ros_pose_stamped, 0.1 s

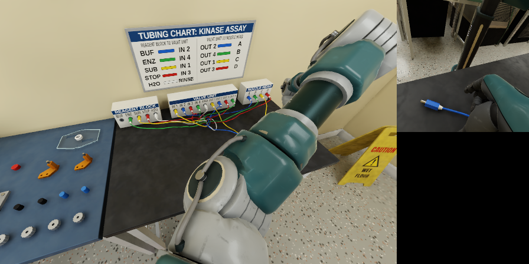R -173 -579 40, -32 1 -95, 22 97 -6, 60, tips 15 -3 125, 15 100 125, 6 44 74, -10 40 66, -22 39 59. Base. Head -72 46. Camera 73 -83 516, 21 -66 -72, -95 -31 0
pose: {position: {x: -0.1732, y: -0.5792, z: 0.0398}, orientation: {x: -0.113, y: -0.980, z: 0.011, w: 0.161}}
gripper: {position: 0.0604}
thumb: {thumb_x: 0.0150, thumb_y: -0.0034, thumb_z: 0.1254}
index: {index_x: 0.0149, index_y: 0.1003, index_z: 0.1254}
middle: {middle_x: 0.0064, middle_y: 0.0436, middle_z: 0.0740}
ring: {ring_x: -0.0097, ring_y: 0.0401, ring_z: 0.0661}
little: {little_x: -0.0217, little_y: 0.0387, little_z: 0.0594}
base: {forward: 0.0000, left: 0.0000, turn_left: 0.000}
head: {pan: -1.259, tilt: 0.803}

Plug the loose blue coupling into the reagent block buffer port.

gripper: {position: 0.0716}
thumb: {thumb_x: 0.0150, thumb_y: -0.0121, thumb_z: 0.1233}
index: {index_x: 0.0154, index_y: 0.1058, index_z: 0.1237}
middle: {middle_x: 0.0063, middle_y: 0.0436, middle_z: 0.0741}
ring: {ring_x: -0.0098, ring_y: 0.0404, ring_z: 0.0654}
little: {little_x: -0.0215, little_y: 0.0387, little_z: 0.0595}
